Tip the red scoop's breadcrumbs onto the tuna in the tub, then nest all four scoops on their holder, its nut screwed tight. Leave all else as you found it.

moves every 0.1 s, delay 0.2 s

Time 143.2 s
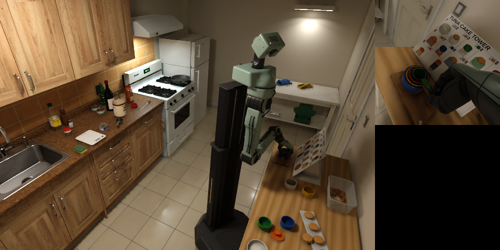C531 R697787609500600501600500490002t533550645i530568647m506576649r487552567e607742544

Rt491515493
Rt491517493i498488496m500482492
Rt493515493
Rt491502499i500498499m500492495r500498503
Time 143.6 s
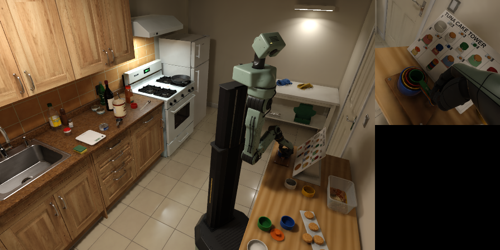C531 R698787608501600501599499485000t534556643i530569648m507573650r487552567e609741545

Rt489475505i501517502m499513499r500497508
Rt487460506i501524502m500522499r500499508
Rt486458506i501529502m500522501r500498508
Rt484460501m500518501r500499506
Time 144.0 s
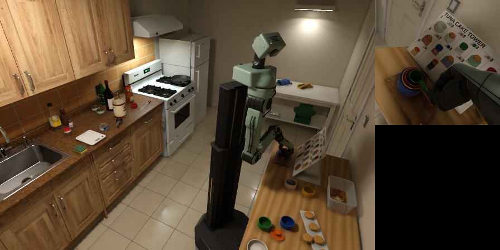C531 R699786608501600501599499484009t534550644i530578649m508579649r487550573e609741545

Rt494484499
Rt498496500r500500501
R500501501t501504501
hold
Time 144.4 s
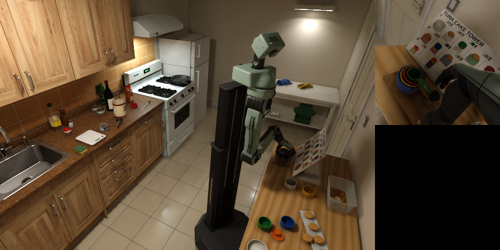C531 R697786606501600500599499484076t518506648i531601650m508601650r487549580e608741545

R499497499t501502500
R500489499501502500500
R500480499503504500500
R496470497508506499500
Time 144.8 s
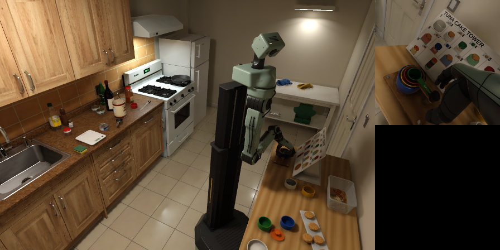C531 R697786606501600500599499484072t519510649i531601650m508602650r487548580e608742545

R491464492514507497500
R486462487519507495500
R482464484522506494500
R482469484521506494500
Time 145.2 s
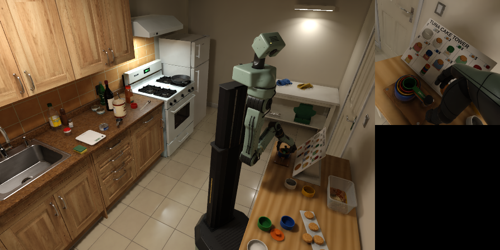C531 R695772605505599516597499475072t519510649i531601650m508602650r487548580e605742542

R484476487517505495500
R489484491513503496500
R493490495508502497500
R496496498504501499500
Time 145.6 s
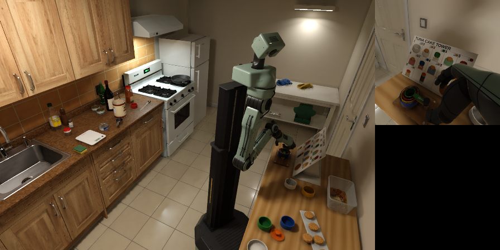C531 R688759600515590542594499467072t519510649i531601650m508602650r487548580e592740529

R499499499
hold
hold
hold
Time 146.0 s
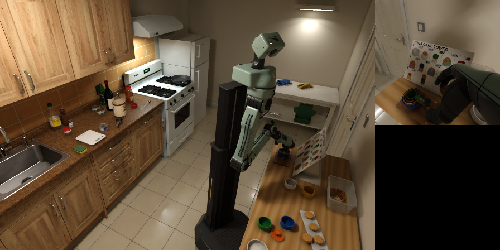C531 R687757599517587547594500466072t519510649i531601650m508602650r487548580e587739525

hold
hold
hold
hold
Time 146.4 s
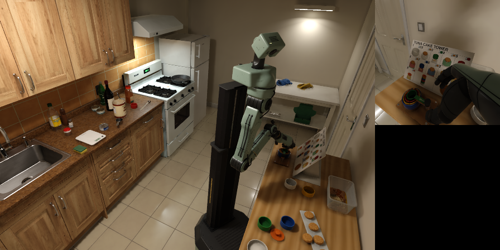C531 R687757599517587546594500466072t519510649i531601650m508602650r487548580e587739525

hold
hold
hold
hold
